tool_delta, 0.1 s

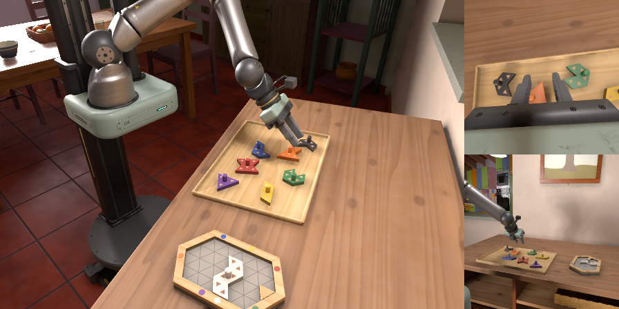R 180 507 812, 60 75 -27, -41 0 -91, 36. Base. Camera 593, 0 57 82, 100 0 0

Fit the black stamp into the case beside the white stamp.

R498447504503500497500 B500500500
